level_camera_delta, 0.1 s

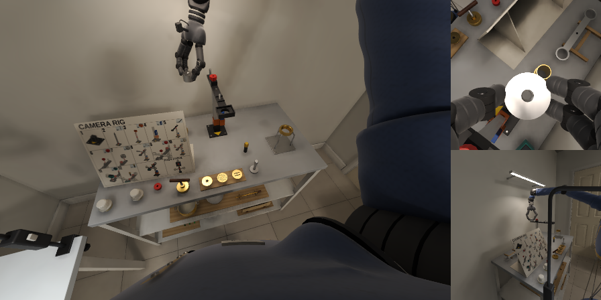R -158 303 665, -28 91 -31, -73 1 68, 42, tips 0 -33 176, 15 32 178, -15 32 178. Base. Camera 659, 0 79 62, 100 0 0

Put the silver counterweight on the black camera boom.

R530478531500515500485t500527490i500478494m500478494 B500500500
